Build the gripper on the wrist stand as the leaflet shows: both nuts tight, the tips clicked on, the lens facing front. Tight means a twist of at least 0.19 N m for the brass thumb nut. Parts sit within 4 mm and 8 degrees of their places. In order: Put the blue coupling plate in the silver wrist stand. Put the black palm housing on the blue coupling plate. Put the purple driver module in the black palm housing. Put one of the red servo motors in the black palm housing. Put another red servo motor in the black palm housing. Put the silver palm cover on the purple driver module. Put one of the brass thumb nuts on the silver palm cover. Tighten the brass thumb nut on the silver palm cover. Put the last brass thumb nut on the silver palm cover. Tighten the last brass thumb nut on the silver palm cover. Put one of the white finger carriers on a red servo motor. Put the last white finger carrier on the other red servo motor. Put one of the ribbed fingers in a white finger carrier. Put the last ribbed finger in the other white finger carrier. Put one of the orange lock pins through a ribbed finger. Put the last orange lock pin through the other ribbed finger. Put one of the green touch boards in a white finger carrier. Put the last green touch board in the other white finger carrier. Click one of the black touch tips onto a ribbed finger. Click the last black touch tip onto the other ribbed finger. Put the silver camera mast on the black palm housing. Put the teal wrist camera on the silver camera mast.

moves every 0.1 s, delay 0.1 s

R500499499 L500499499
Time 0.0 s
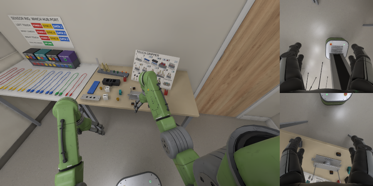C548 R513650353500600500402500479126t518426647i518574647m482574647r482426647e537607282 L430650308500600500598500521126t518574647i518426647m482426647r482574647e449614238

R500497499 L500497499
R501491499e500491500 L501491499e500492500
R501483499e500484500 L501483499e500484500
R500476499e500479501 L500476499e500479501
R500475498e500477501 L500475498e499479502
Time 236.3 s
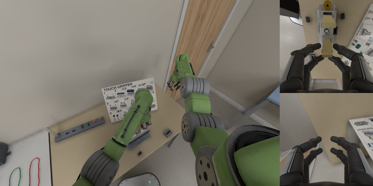C548 R572654404500600500402500479022t518481646i518519647m482519646r482481646e560580327 L507655326502600502446499584033t519526646i518477646m482484647r482517646e469611260

Lt500498500
Lt500497500
hold
Lt500499500
Li500500501
L499497498
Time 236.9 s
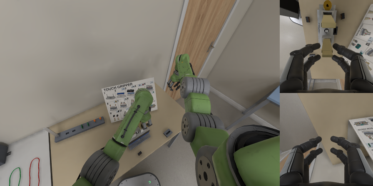C548 R572654404500600500402500479022t518481646i518519647m482519646r482481646e560580327 L507655326502600502446499584031t519524646i518476646m482476647r482524646e469611260

L499489498
L499478499
L496465501501499500500
L491458504502498500500t500498500i500502500m500502500r500498500e501482507
L479469511505495499500t500497499i500506498m500506498r500495499e495495506
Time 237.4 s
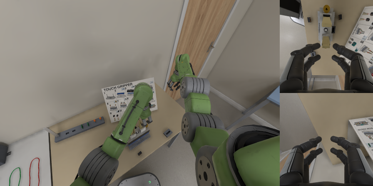C548 R572654404500600500402500479022t518481646i518519647m482519646r482481646e560580327 L506644327502600503445498584031t519524646i518476647m482476647r482524646e469606260

L466487520509492499500t500499500i500501500m500501500r500499500
L459505524510490499500
L458516524510490498500
L458522523511490498500
L459522524511490497500
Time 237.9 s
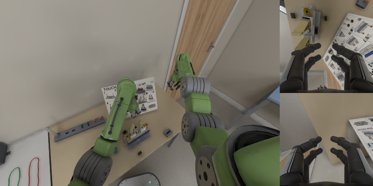C548 R572653404500600500402500479022t518481646i518519647m482519646r482481646e560579327 L488641339503598519432488573028t519522646i518478647m482478647r482522646e463610261

L460522524511490497500
L460522524512490497500
L459522524512490496500
L458522523512490496500
L456522519513490495500
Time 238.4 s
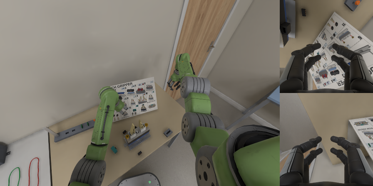C548 R572653404500600500402500479022t518481646i518519647m482519646r482481646e560579327 L466653354505592539419481555028t519522646i518478647m482478647r482522646e455623258

L454522513514489494500
L452520505514488493500
L450519497515488492500
L450518490516488490500
L450517486517488489500
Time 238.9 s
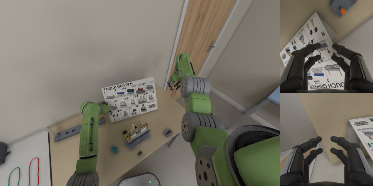C548 R572653404500600500402500479022t518481646i518519647m482519646r482481646e560579327 L441664359506579561407482533028t519522646i518478647m482478647r482522646e449633248

L450517485516489489500
L452517485515489489500
L459515487514491490500
L467513490511493492500
L477513493507495495500
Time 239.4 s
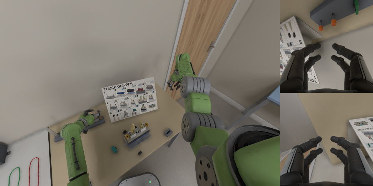C548 R572653404500600500402500479022t518481646i518519647m482519646r482481646e560579328 L417672353507559581401496512028t519522646i518478647m482478647r482522646e449639235

L487513495504497497500
L494508497
hold
L500500499501500500500
hold
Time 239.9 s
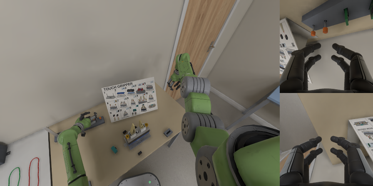C548 R572653404500600500402500479022t518481646i518519647m482519646r482481646e560579328 L412676352507554584400500508028t519522646i518478647m482478647r482522646e449641234

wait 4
L501500499
hold
hold
hold
L501508498i500502500m500501500e499494501
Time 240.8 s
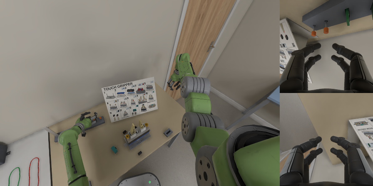C548 R572653404500600500402500479022t518481646i518519647m482519646r482481646e560579328 L412676352507554584400500508028t519522646i518478647m482478647r482522646e449641233

L501517497t500494499i500510497m500509498r500491498e500495501
L501520497t500498500i500503500m500502500r500499500e499500501
L500518498t500497499i500505499m500504499r500496499e499504502
L500512499t500491497i500513495m500513495r500487496e499502502
L500507499t500497501i500503501m500503501r500497501e499501502
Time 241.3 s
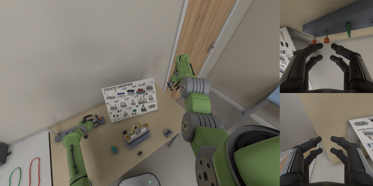C548 R572654404500600500402500479022t518481646i518519647m482519646r482481646e560580328 L413685351507554584400500508020t519519646i518483646m482482646r482519646e449642233

Lt500499502i500501502m500501502r500499502e499500502
Lt500504502i500495502m500499503r500500503
Lt500504500m500503501r500497501
Lm500505500r500495500
Lm500506500r500494500
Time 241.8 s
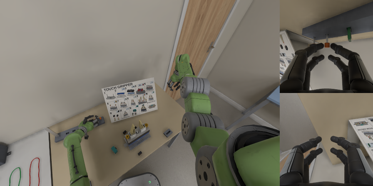C548 R572654404500600500402500479022t518481646i518519647m482519646r482481646e560580328 L413687351507554584400500508017t518518647i518485647m482488647r482512647e449642233

Lm500506500r500494500
Lt500498500i500503499m500503499r500497499
Lt500489496i500516494m500514492r500486492
Lt500498500i500502500m500503499r500497499
Lt500497501i500501502
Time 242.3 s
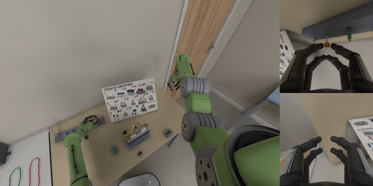C548 R572654404500600500402500479022t518481646i518519647m482519646r482481646e560580328 L413687351507554584400500508011t518516646i518488645m482494646r482506646e449642233

Lt500497499i500505498m500509496r500491496
L499498499t500486494i500520490m500522488r500478488
L499490499t500479489i500530482m500532479r500468479
L500481499t500483492i500523488m500529482r500471482
L500479499t500487494i500518490
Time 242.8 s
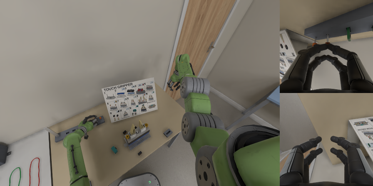C548 R572654404500600500402500479022t518481646i518519647m482519646r482481646e560580328 L412685351507553584400499508000t518508643i518498642m482495646r482505646e449641233

L500479499t500486493i500519489m500530481r500470481
L500488499t500502503i500496504m500501501r500499501
hold
Lt500500502i500498503
Lt500496500i500501501
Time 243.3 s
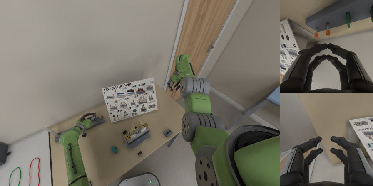C548 R572654404500600500402500479022t518481646i518519647m482519646r482481646e560580328 L413678351507554584400500508000t519510646i518495645m482494648r482507648e449640233

L499499499t500501500i500495501m500496499r500504499
L499498499t500507500i500489500m500490499r500509499
L498498500t500501500i500497500m500498499r500502499
Lt500504500i500495500m500495500r500505500
Lt500508500i500492500m500492500r500508500
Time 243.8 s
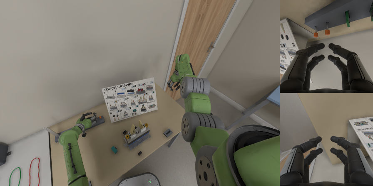C548 R572654404500600500402500479022t518481646i518519647m482519646r482481646e560580328 L412677352507554584400500508008t519512647i518488647m482488647r482512647e449640233

Lt500511500i500489500m500488500r500512500
Lt500508500i500491500
hold
hold
hold
hold
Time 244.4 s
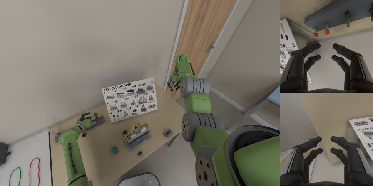C548 R572654404500600500402500479022t518481646i518519647m482519646r482481646e560580328 L412677352507554584400500508031t518524647i518477647m482476647r482524647e449640233

hold
L499507503497498499500t500498500i500502500m500502500r500498500
L499516507495497499500t500494498i500509497m500509497r500491497
L499519505t500498500i500502500m500502500r500498500
L499518501t500498499i500503499m500503499r500497499
L500513499t500492498i500511497m500511497r500489497
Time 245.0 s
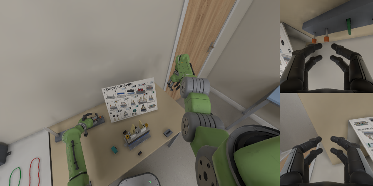C548 R572654404500600500402500479022t518481646i518519647m482519646r482481646e560580328 L412684354505557582400501506023t518520646i518481646m482481646r482519646e447640236

L500507498t500497501i500503501m500503501r500497501
Lt500498502i500501502m500501502r500499502
Lt500498501i500500502m500500502r500500502
Lt500495500i500504500m500504500r500496500
Lt500495500i500505500m500505500r500495500
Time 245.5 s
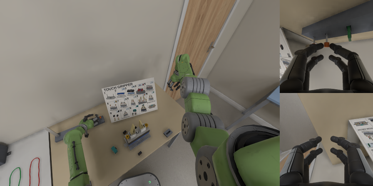C548 R572654404500600500402500479022t518481646i518519647m482519646r482481646e560580328 L412687354505557582400501506012t519514647i518486647m482486647r482514647e447641236

Lt499500500i500501500m500505500r500495500
Lt500501500i500500499m500505500r500495500
Li500500499m500505500r500495500
Lm500505500r500495500
Lt500491496i500512496m500510495r500490495
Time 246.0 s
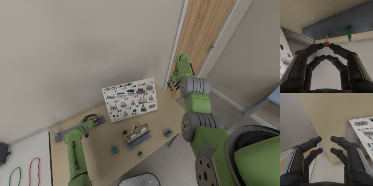C548 R572654404500600500402500479022t518481646i518519647m482519646r482481646e560580328 L412687354505557582400501506012t518514647i518486646m482493647r482507647e447641236

Lt500483492i500524489m500521487r500479487
Lt500477488i500532482m500529480r500471480
L500498499i500530483m500528482r500472482
L500490499
L500481499
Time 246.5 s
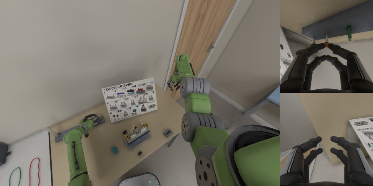C548 R572654404500600500402500479022t518481646i518519647m482519646r482481646e560580328 L412686354505557582400501506007t518511646i518489646m482495645r482505645e447641236

L500478499
L500479499
L500487499
hold
hold
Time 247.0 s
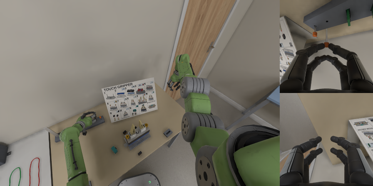C548 R572654404500600500402500479022t518481646i518519647m482519646r482481646e560580328 L412677354505557582400501506007t518511646i518489646m482495645r482505645e448640236

L499500499
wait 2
L507494498497505508500
L515490498495512517500
L521491498493517524500
L525495498491521527500
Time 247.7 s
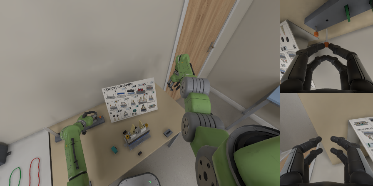C548 R572654404500600500402500479022t518481646i518519647m482519646r482481646e560580328 L415676353505561579402489514007t518511646i518489646m482495645r482505645e448639235

L526497498490523528500
L526499497490524527500
L528499494490525526500
L530498491490526526500
L533495485491528526500
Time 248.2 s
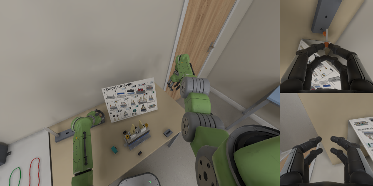C548 R572654404500600500402500479022t518481646i518519647m482519646r482481646e560580328 L429675352500575566434451557006t518511646i518489646m482495645r482505645e449638236

L537494478491529525500
L540492472492528523500
L541490466493526521500
L541489462495524519500
L539489460496522517500
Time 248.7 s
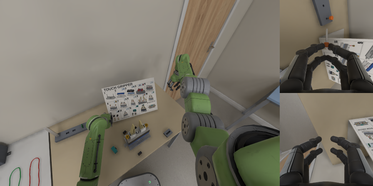C548 R572654404500600500402500479022t518481646i518519647m482519646r482481646e560580328 L449671339494583555497445583006t518511646i518489646m482495645r482505645e451637229

L538489460497520515500
L538489460497519514500
L538489459496519515500
L538489459496518515500
L539491460495518515500
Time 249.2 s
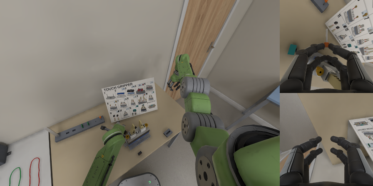C548 R572654404500600500402500479022t518481646i518519647m482519646r482481646e560580328 L470665318488584554545456578007t518511646i518489646m482495645r482505645e445634217

L541494461495519515500
L543500463494518516500e503499520
L544508468493516517500e516501525
L542519480492512516500e528502525
L535527491492508513500e533503521
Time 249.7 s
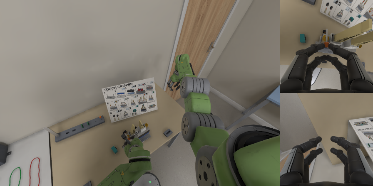C548 R572654404500600500402500479022t518481646i518519647m482519646r482481646e560580328 L492664298479583552578482560006t518511646i518489646m482495645r482505645e444632225

L522524500494504509500
L509515505497502505500t500479489i500530482
L501507504
hold
L499499498
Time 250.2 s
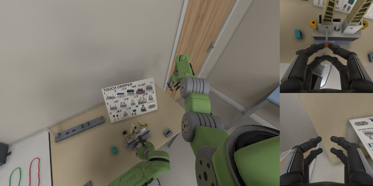C548 R572655404500600500402500479022t518481646i518519647m482519646r482481646e559580328 L502674298469583547584500554006t518511646i518489646m482495645r482505645e454634231

hold
hold
hold
L500499500
L500499501
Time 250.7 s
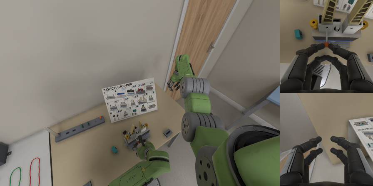C548 R572655404500600500402500479022t518481646i518519647m482519646r482481646e560580328 L502674298470583547584500554006t518511646i518489646m482495645r482505645e454634231

L498499501
L497499501
L497499502
L498500502
hold
